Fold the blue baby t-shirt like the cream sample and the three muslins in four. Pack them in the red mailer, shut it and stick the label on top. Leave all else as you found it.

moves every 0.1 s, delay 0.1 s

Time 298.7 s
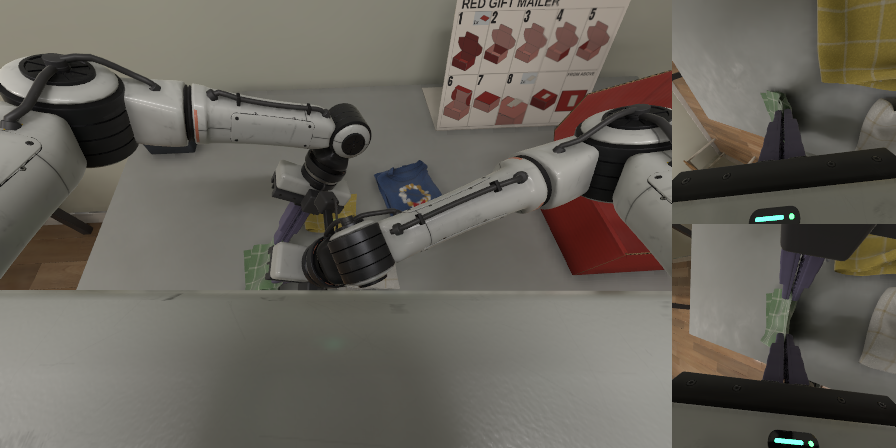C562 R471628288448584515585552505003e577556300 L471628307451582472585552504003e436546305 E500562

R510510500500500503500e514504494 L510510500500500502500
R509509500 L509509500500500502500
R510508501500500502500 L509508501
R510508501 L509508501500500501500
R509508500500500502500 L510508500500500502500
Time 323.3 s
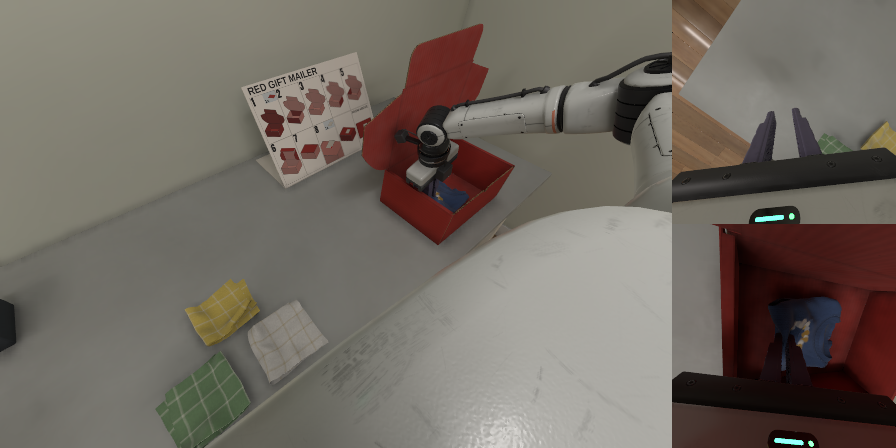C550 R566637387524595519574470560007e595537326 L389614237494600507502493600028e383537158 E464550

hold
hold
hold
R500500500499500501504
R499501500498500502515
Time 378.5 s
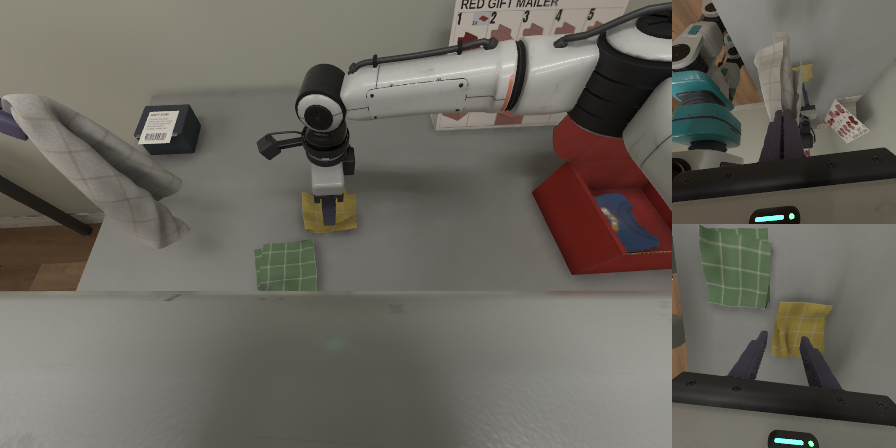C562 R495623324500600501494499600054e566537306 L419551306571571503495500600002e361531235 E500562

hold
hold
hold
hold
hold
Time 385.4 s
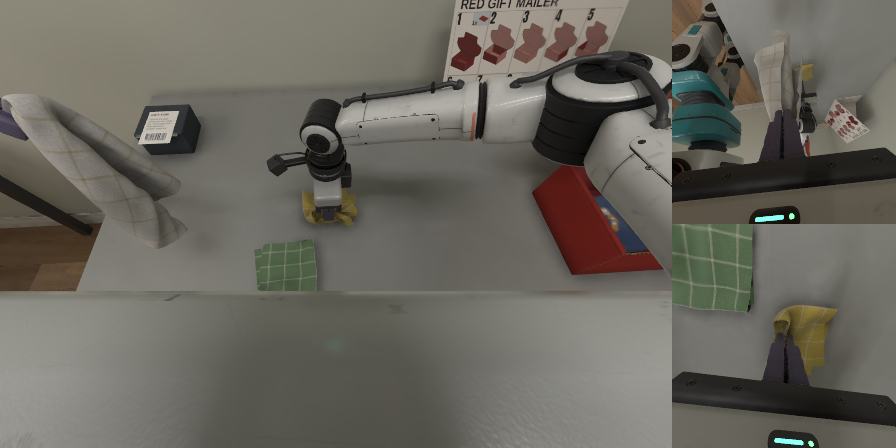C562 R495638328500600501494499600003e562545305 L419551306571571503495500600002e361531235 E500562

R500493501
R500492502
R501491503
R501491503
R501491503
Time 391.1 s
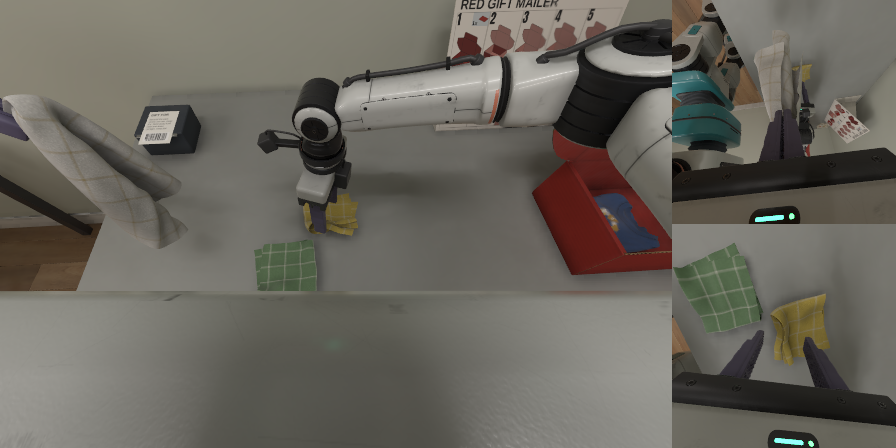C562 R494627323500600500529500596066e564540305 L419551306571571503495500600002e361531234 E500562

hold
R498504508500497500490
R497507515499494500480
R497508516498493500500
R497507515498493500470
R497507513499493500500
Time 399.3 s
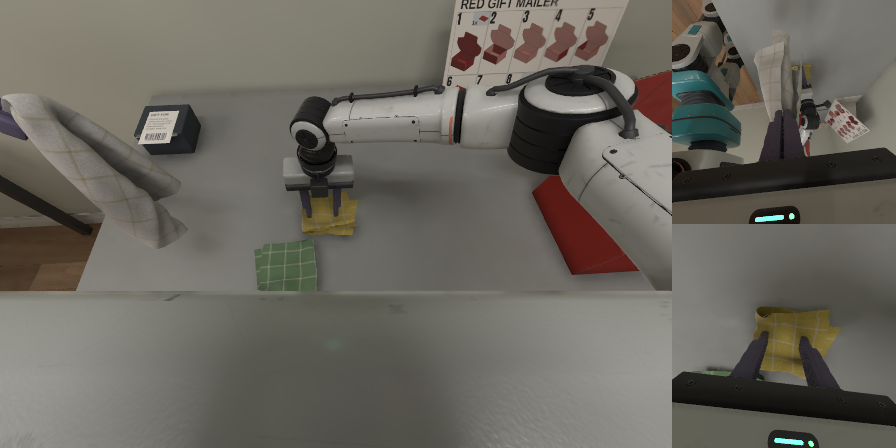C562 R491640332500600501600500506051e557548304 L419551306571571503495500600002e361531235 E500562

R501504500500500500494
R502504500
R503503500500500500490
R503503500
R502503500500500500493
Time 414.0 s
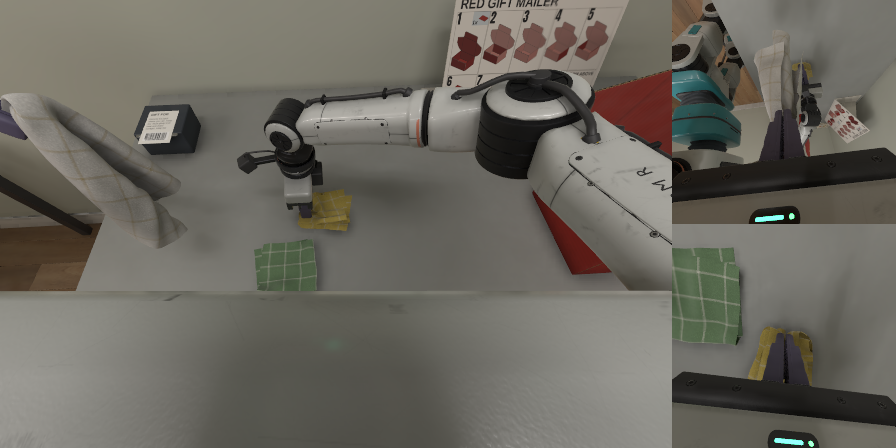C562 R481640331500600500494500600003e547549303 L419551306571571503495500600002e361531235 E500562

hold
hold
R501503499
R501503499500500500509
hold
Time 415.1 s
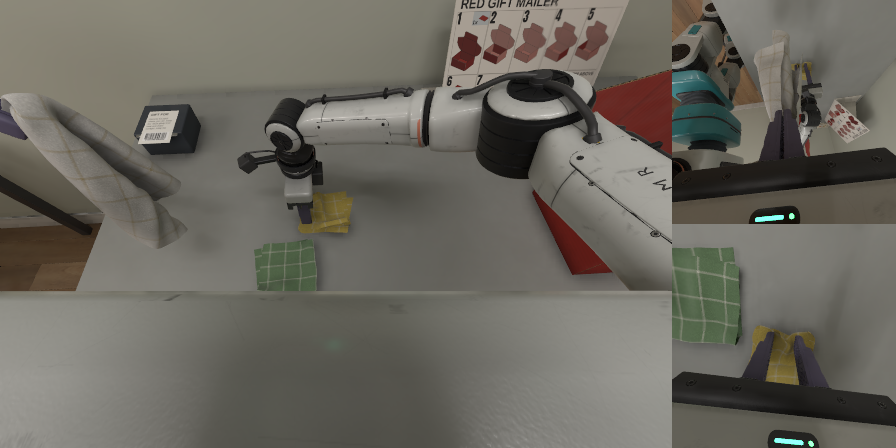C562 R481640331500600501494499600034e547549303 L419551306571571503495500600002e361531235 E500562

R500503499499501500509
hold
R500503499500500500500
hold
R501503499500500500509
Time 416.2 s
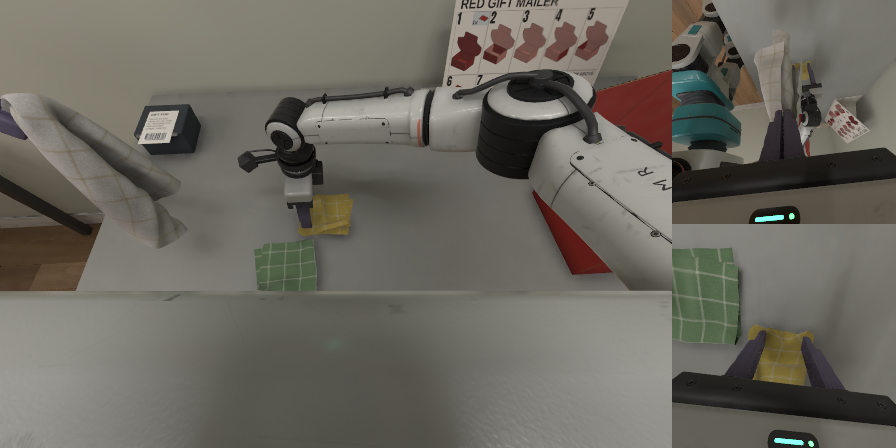C562 R481640332499600501494499600059e547549303 L419551306571571503495500600002e361531235 E500562

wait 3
R501501498
R501498498
R500494499
R500491500
R500491500500504500500
R500492500500511500500
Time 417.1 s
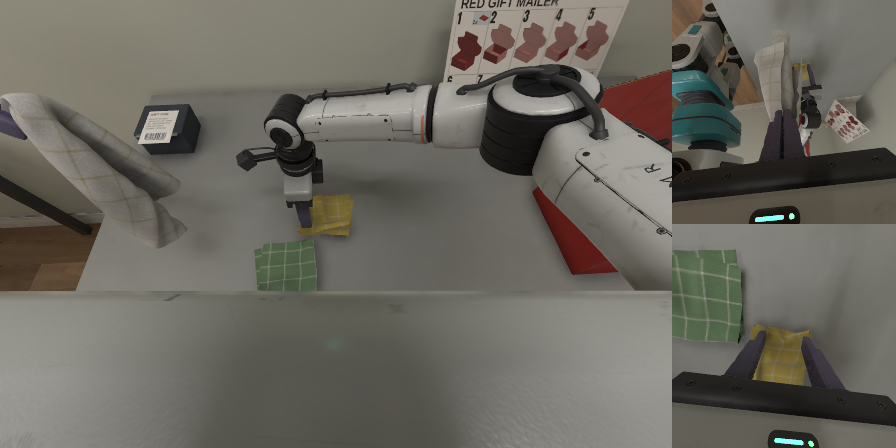C562 R482638331499600501495499600060e549547304 L419551306571571503495500600002e361531235 E500562

R500492500499516500504
R500493500499518500500
R501493500500518500500e499493502
R500493500500518500500
R500493500500518500503
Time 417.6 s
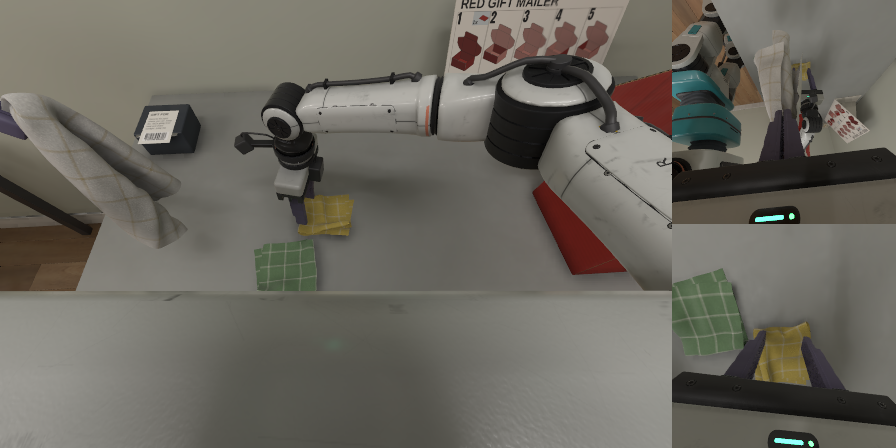C562 R482634331499600500522500598060e549545304 L419551306571571503495500600002e361531235 E500562

R501493500500517500500
R501493500500517500500
R500494500500518500500
R500494500500518500500
R500494500500517500504
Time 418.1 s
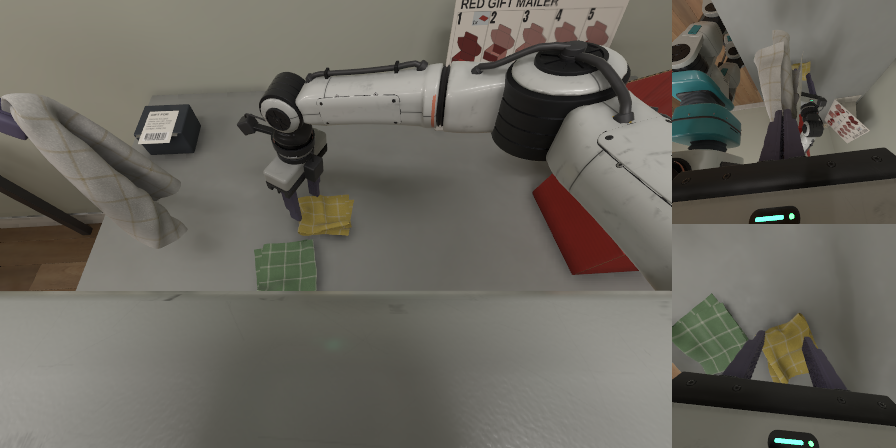C562 R482630331500600501553500585063e550543305 L419551306571571503495500600002e361531235 E500562

R501494500500517500500
R501495500500518500500
R501496500499518500503e499494501
R501496500499518500500e499494501
R500496500500513500500e501498500
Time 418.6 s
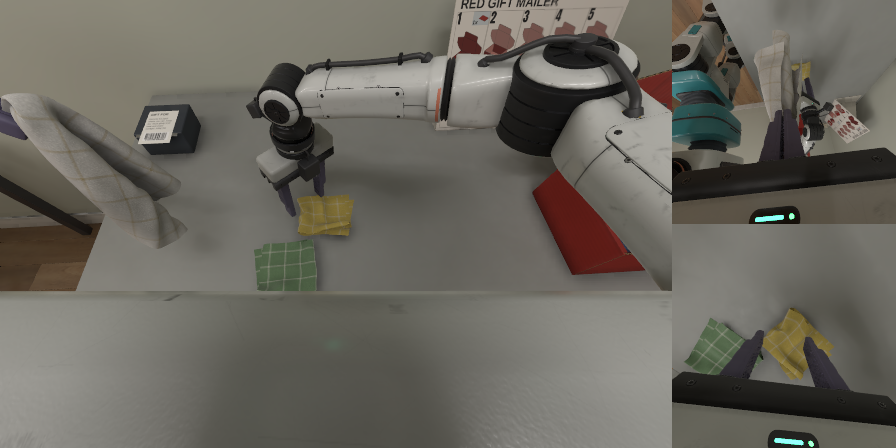C562 R482627331500600500578500562067e551541305 L419551306571571503495500600002e361531235 E500562

R500498500500506500500
hold
hold
hold
hold
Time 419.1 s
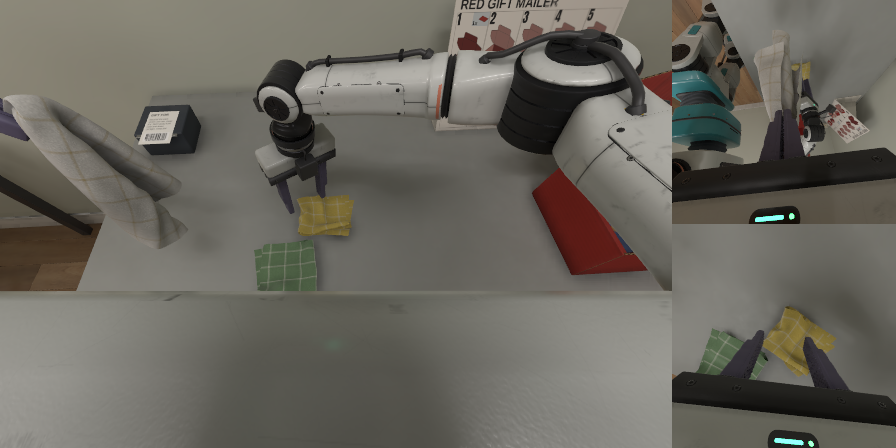C562 R482627331500600500585500552066e551541305 L419551306571571503495500600002e361531234 E500562

hold
R500505499500507500500
R500510497500514500500
R500512497500516500500
R500511498500516500500
R501510498500516500500
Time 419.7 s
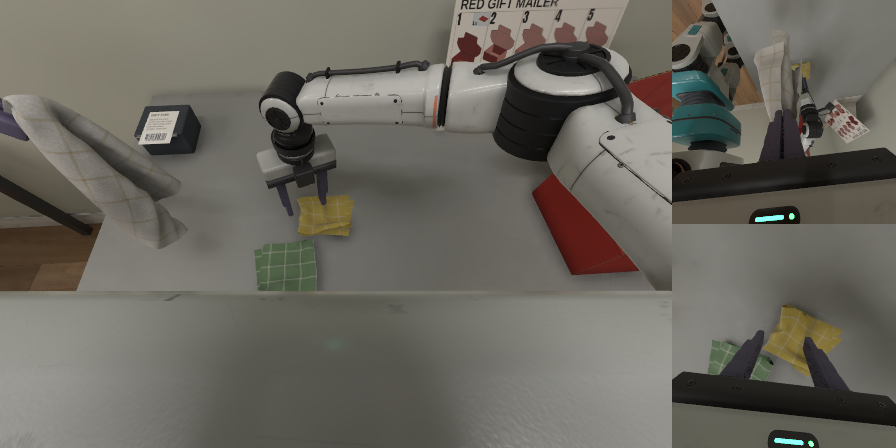C562 R482631330500600500594500535066e551544305 L419551306571571503495500600002e361531234 E500562

R501510498500516500500
R500510499501516500500
R500509499501514500500e498501500
R500509499500509501500
R500508500
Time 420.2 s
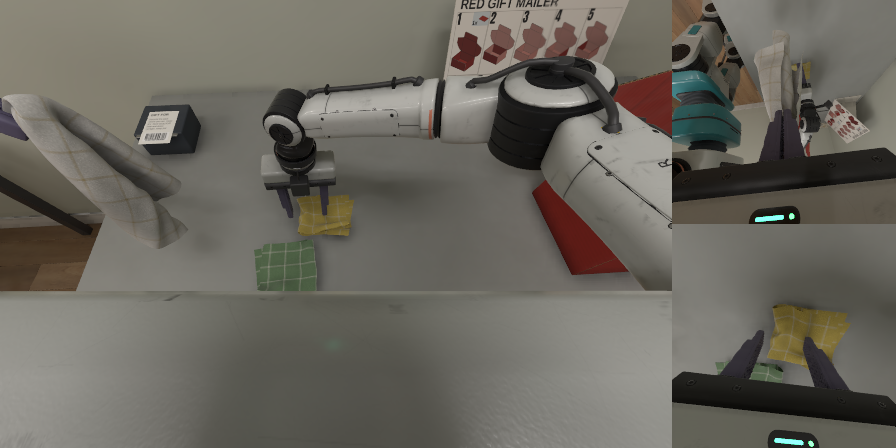C562 R483636329500600501600500507066e550546304 L419551306571571503495500600002e361531235 E500562

R500509500500500500500
R500509500
R499507500
R500505500
R500504500
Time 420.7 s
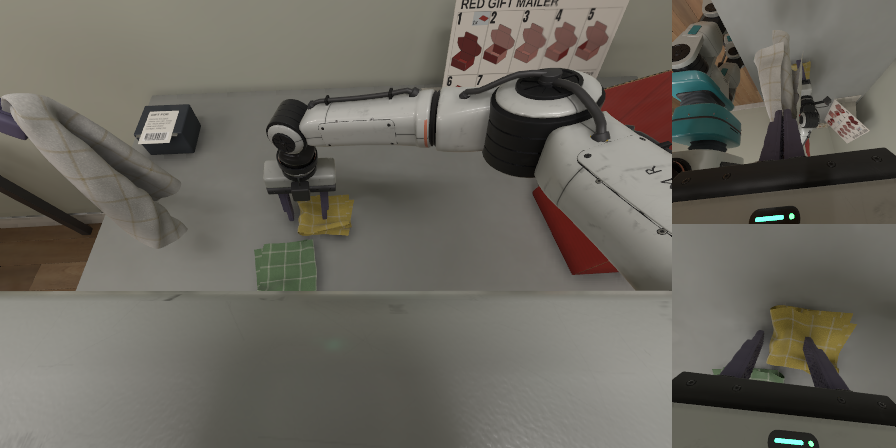C562 R482640329500600501600500506066e549549303 L419551306571571503495500600002e361531235 E500562

R500504500
R500503500
R501503500500500500493
R502503500
R503503500500500500487
R504503500
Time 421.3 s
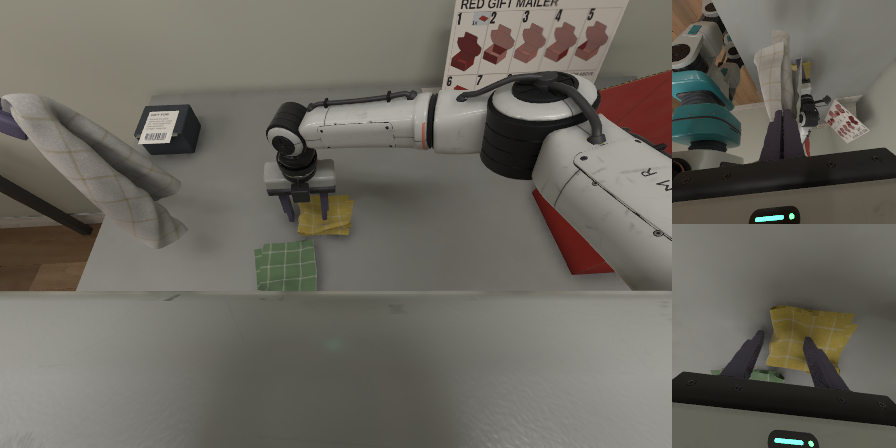C562 R483641329500600501600500506060e549549303 L419551306571571503495500600002e361531235 E500562

R503503500500500501494
R504503500
R504503500500500500492
R505503500
R504503500499500500495
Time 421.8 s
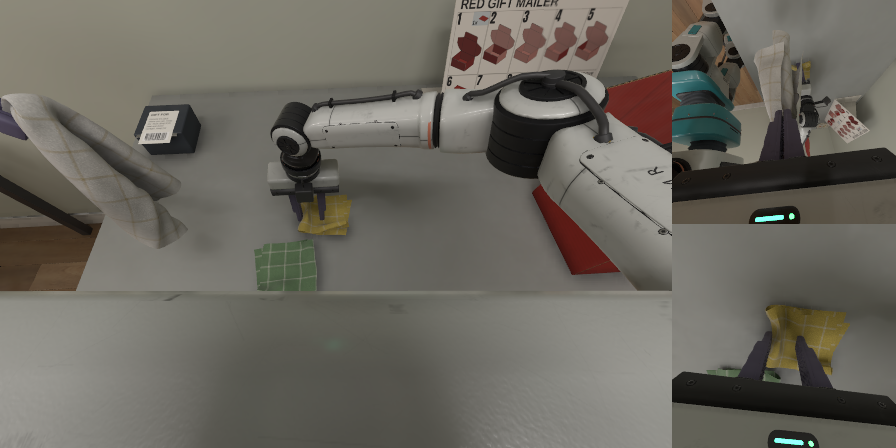C562 R484641329500600501600499506039e551549304 L419551306571571503495500600002e361531235 E500562

R505503501
R505503501500500500493
R506503500
R505503500500500499495
R505503500
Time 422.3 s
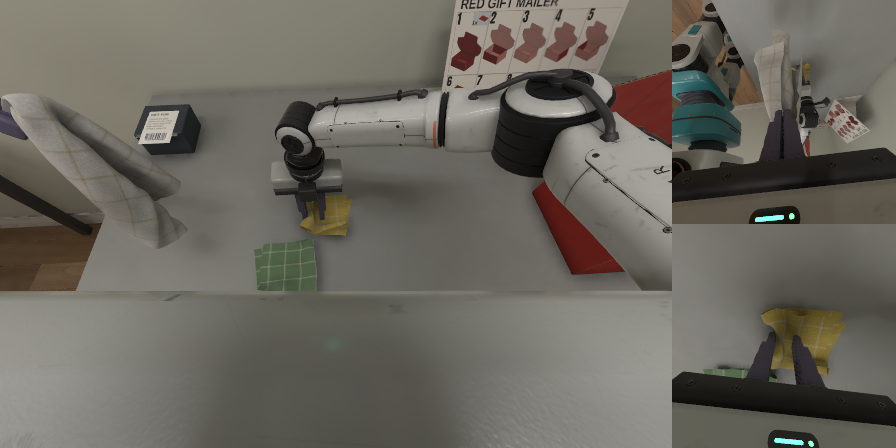C562 R486641330500600501600500506027e552549304 L419551306571571503495500600002e361531235 E500562

R505503500500500499493
R506503500
R506504500500500499493
R505503501
R506504501500500499494
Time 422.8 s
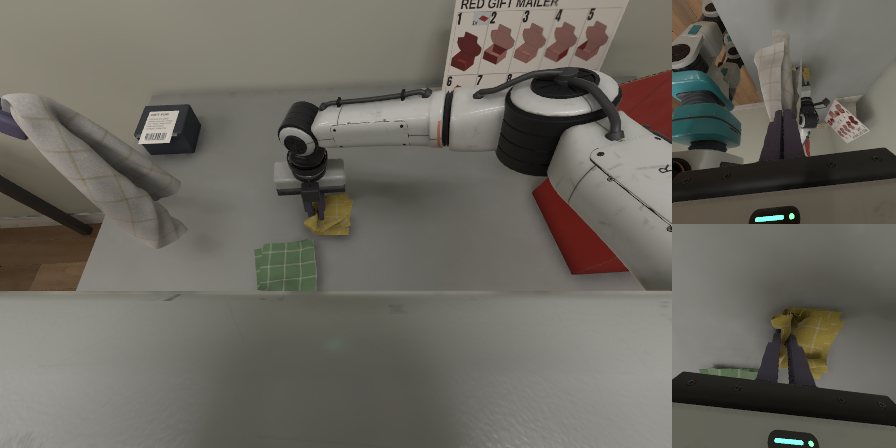C562 R488641330501600501600499506012e553549304 L419551306571571504495500600002e361531235 E500562

R506504501
R506504501
R505503500499500499500
R504503500
R503503500500500499500
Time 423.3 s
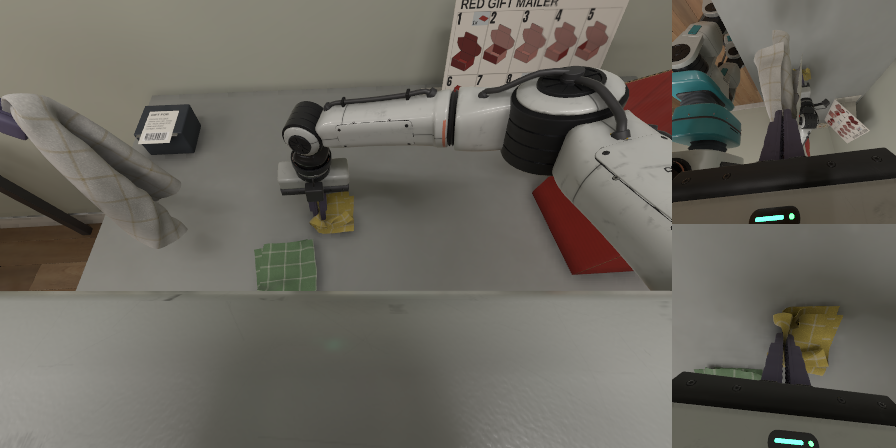C562 R490641330502600501600498506005e555548304 L419551306571571503495500600002e361531235 E500562

hold
hold
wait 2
R502501500
R502499500
R502496500
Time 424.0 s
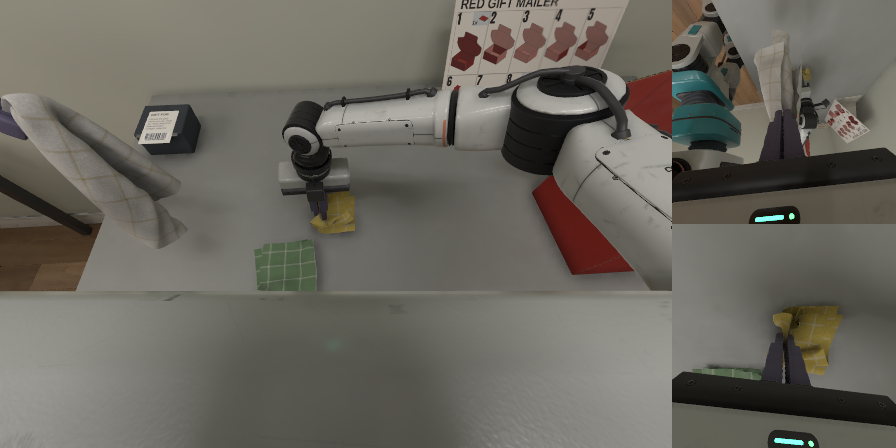C562 R490640330503600501600497506005e555548304 L419551306571571503495500600002e361531235 E500562

R502494500
R502493500
R502492500500500499500
R502490500
R503489499
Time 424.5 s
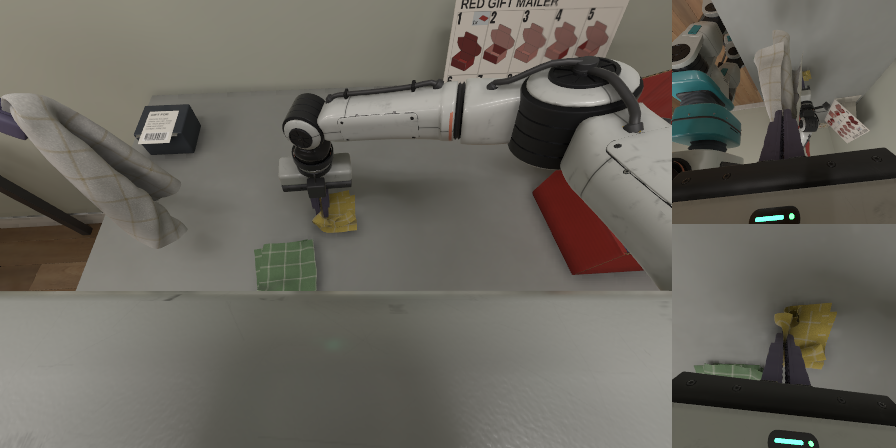C562 R491637330504600501600496506005e556547304 L419551306571571503495500600002e361531235 E500562

R505489499
R505488499e505489502
R505487499499501499500
R506486499
R507486499500500499500
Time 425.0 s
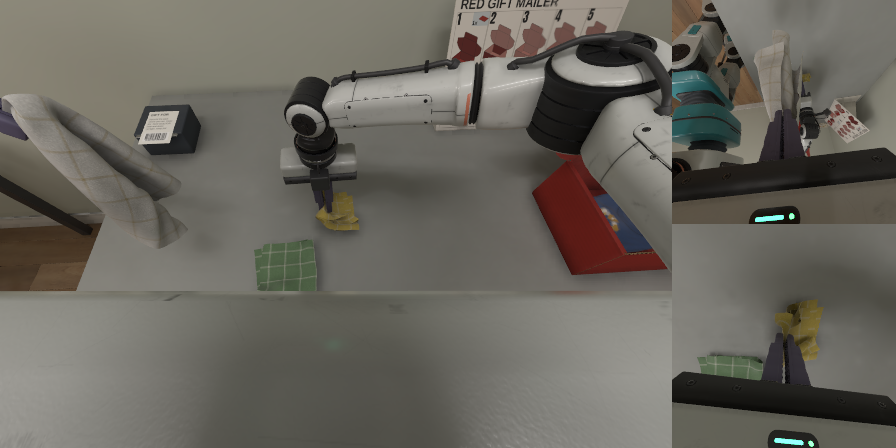C562 R494630329504600501600496506005e559542305 L419551306571571503495500600002e361531235 E500562

R507486499
R504491499
R501497500
hold
hold
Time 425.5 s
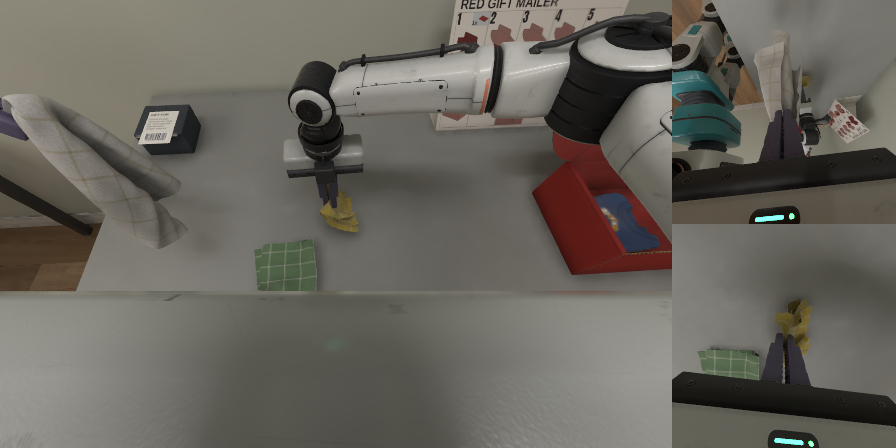C562 R496626329505600501600495506005e562539306 L419551306571571503495500600002e361531235 E500562

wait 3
E490497
E465488
E432477
E403468
E390464
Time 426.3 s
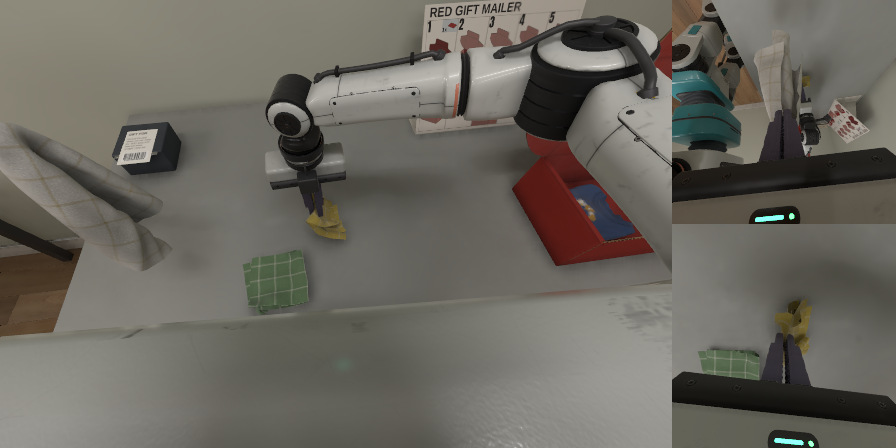C559 R484626327505600501598495518005e552540312 L411552295570571512483500598002e362532217 E493560

E397466
E423474
hold
hold
hold
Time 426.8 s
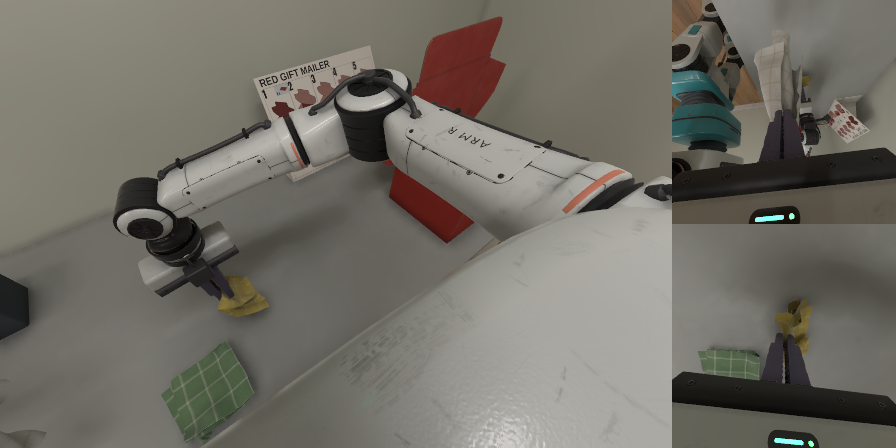C550 R441629306504600503578495562005e508543325 L392555243556571544438500578002e386535152 E465550

hold
hold
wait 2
R512487505
R523475511501500499500
R527471514
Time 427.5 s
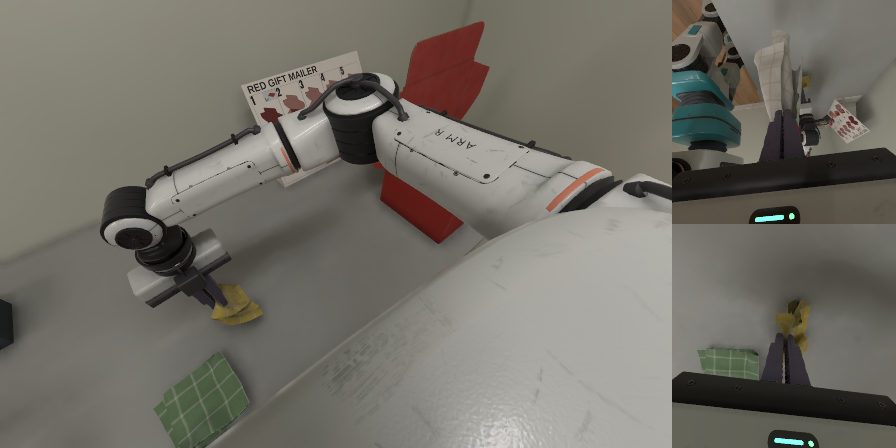C550 R442627306504600504577495563005e509541327 L392555242555571544437500578002e387535150 E464550

R528472514
R529473514500500498500e526480512
R528474514
R529476515501500498500
R529477515
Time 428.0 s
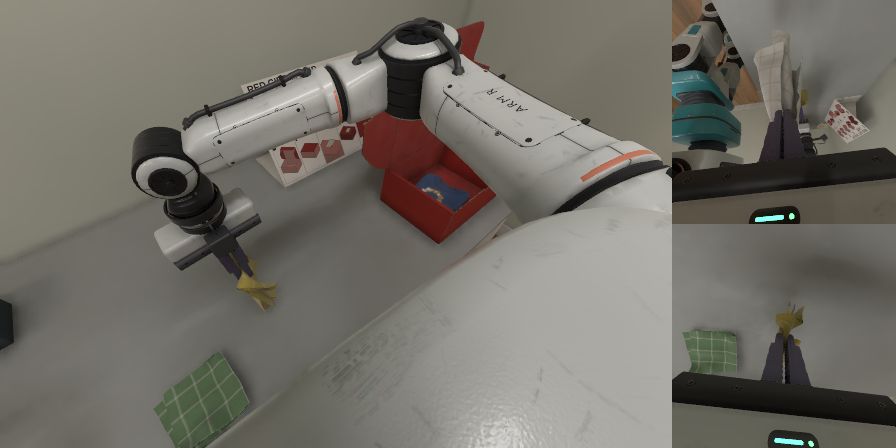C550 R459611315505600505577493563005e528530336 L391555242555571544437500578002e387535150 E464550

R530479516
R530481516500500498500
R530482517501500498500
R530484517
R531486518501500498500e531491501
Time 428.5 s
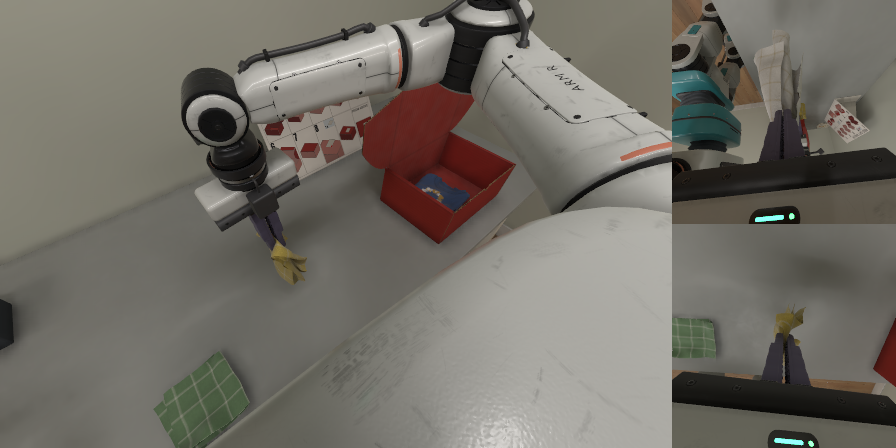C550 R474601323506600506577491563005e541526338 L391555242555571544437500578002e387535150 E464550

R532488518e530491499
R533488519
R534488520501501499500
R536488520501501498500
R536488521
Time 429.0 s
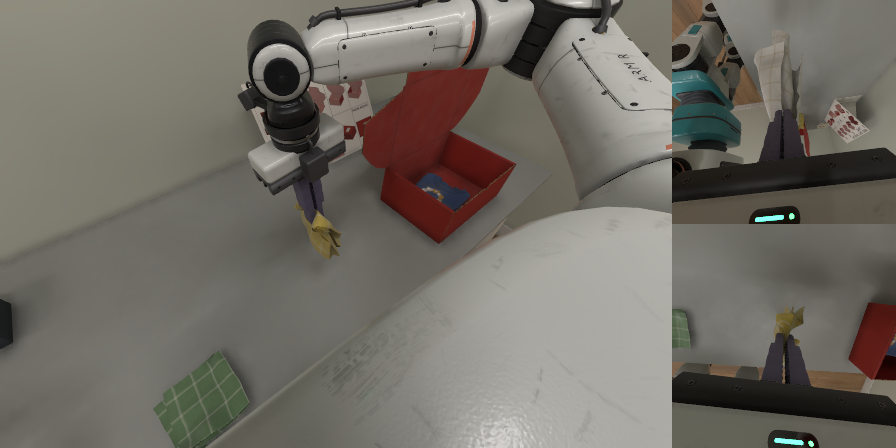C550 R491593333508599508577489563005e561522338 L391555242555571544437500578002e387535150 E464550

R536489521
R536490521501500498500
R536491522e529500490
R536491523e530500488
R536492523501500499500
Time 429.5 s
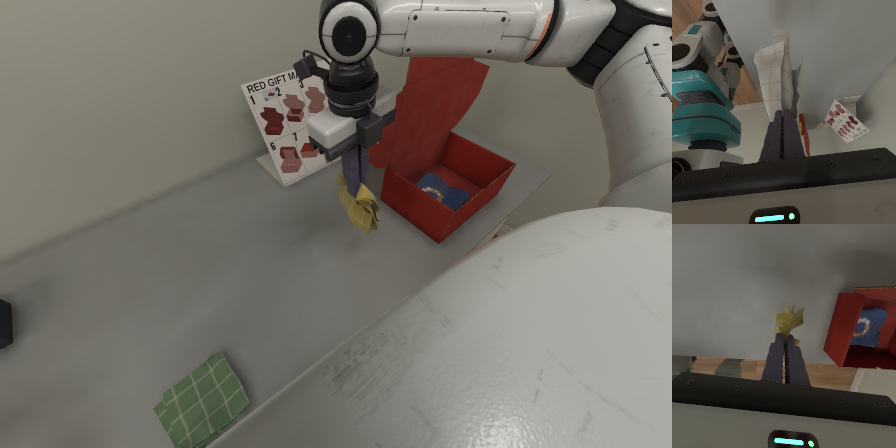C550 R513587346510599509577487563005e583524331 L391555242555571544437500578002e387535150 E464550

R535493522501500498500
R534495523501500498500
R531496522
R519497513501500499500
R506499504
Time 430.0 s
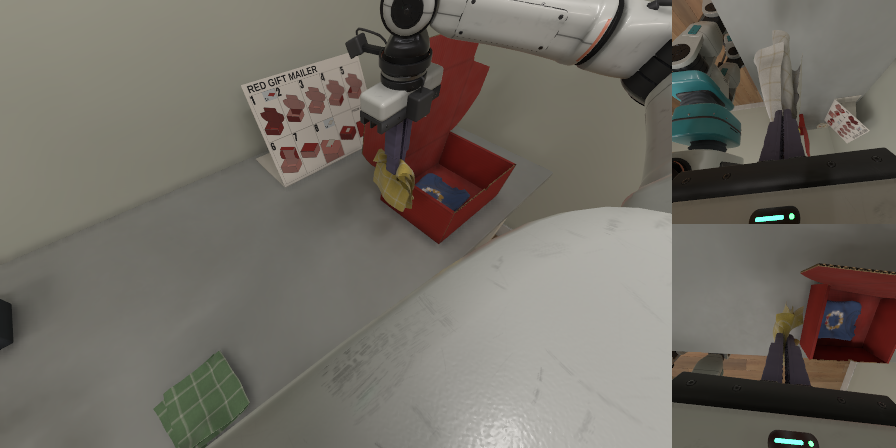C550 R530584357511599510576485563005e593526326 L391555242555571544437500578002e387535150 E464550

hold
hold
hold
hold
R512499510501500499500
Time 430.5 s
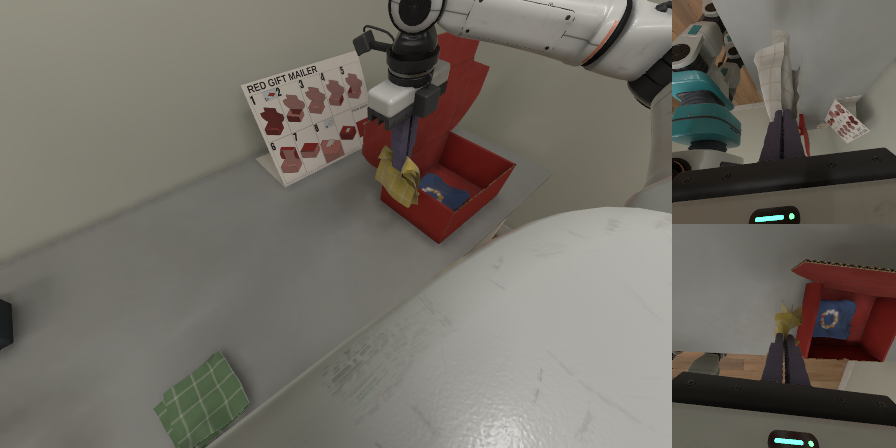C550 R531584358512599510576484562005e594527326 L391555242555571544437500578002e387535150 E464550

R525499520
R531500524501500499500
R531500525501500498500
R531500525502500498500
R531501526502500498500
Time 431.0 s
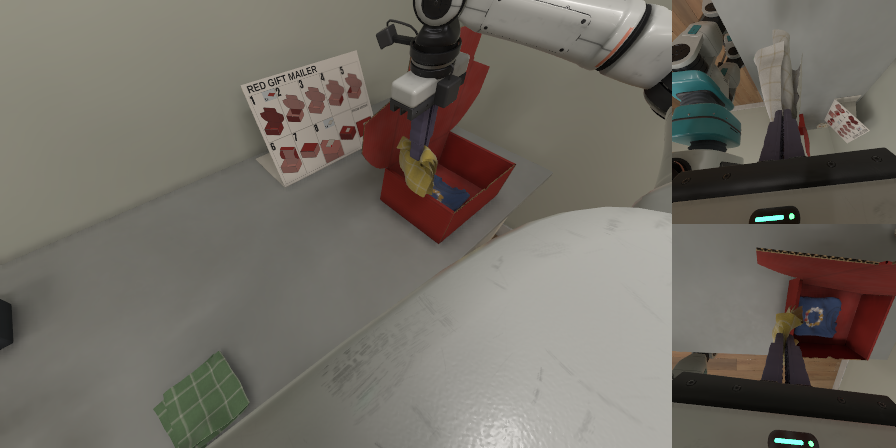C550 R543584367514598512576482562004e598529323 L391555242555571544437500578002e387535150 E464550

R532501527502500498500
R532502528502500498500
R530502527502500498500e503499497
R529502526502500498500e502498498
R527502524502500498500
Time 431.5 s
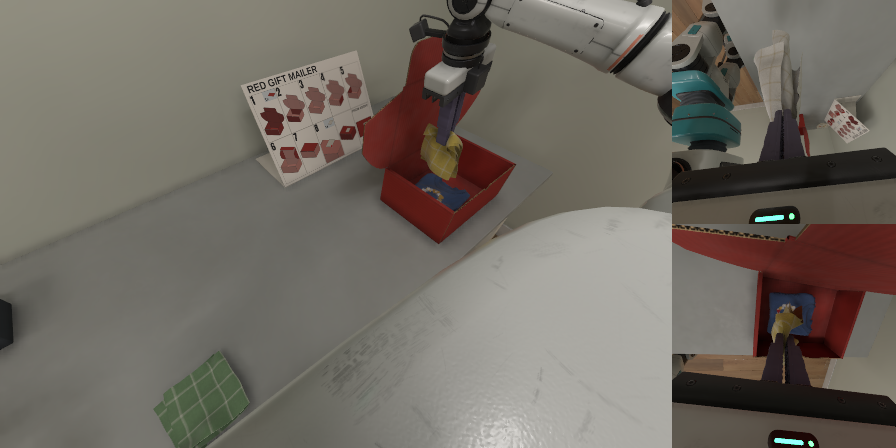C550 R560585382517598514575478562004e602530320 L391555242555571544437500578002e387535150 E464550

R526503522502500498500
R523503519502500497500
R520503517503500497500
R515503514
R512503511502500498500
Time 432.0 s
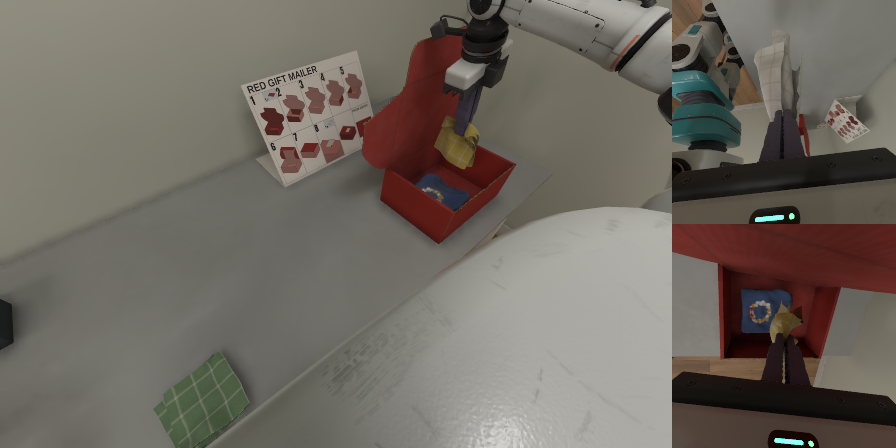C550 R574586393521596517574473561004e602531320 L391555242555571544437500578002e387535150 E464550

R509505508
R507508505501500499500
R505512504501500499500
R505516504501500499500
R505520504501500499500
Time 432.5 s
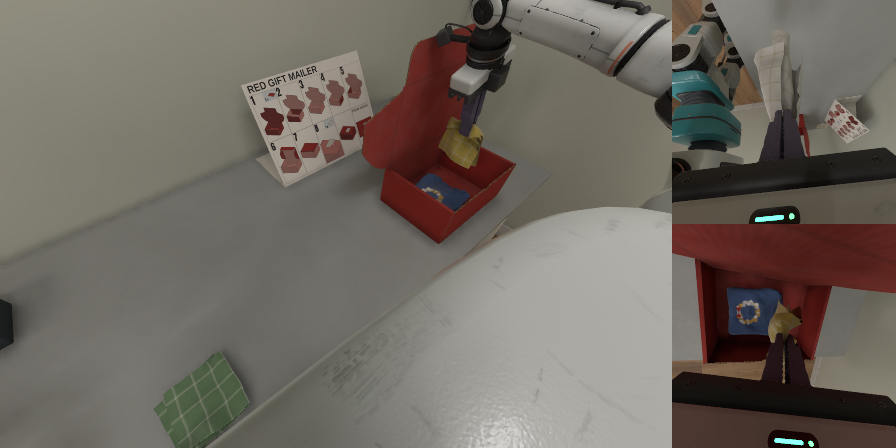C550 R579591398523595519574470561004e602532320 L391555242555571544437500578002e387535150 E464550

R504523504
R503525503501500500500
R502526502501500499500
R502527501501500499500
R501526501
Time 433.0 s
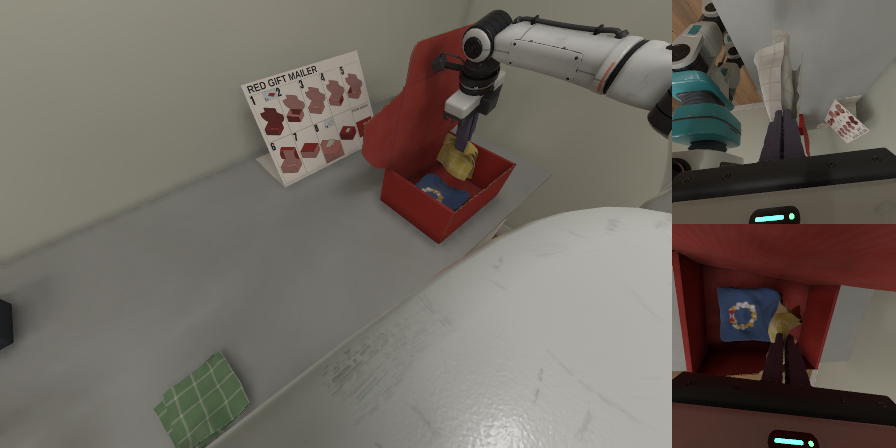C550 R581603399524595520573468560004e601534321 L391555242555571544437500578002e387535150 E464550

R500516500
R500505500
hold
hold
hold
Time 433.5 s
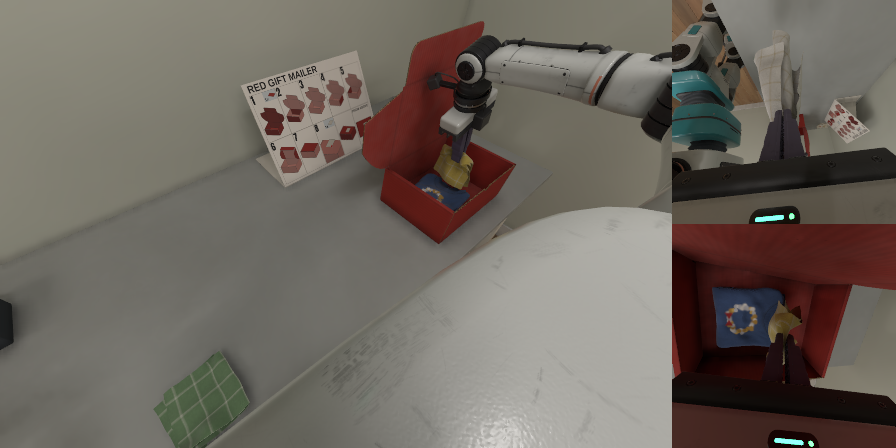C550 R581610400525595521573468560004e601535321 L391555242555571544437500578002e387535150 E464550

hold
hold
hold
hold
R505502504
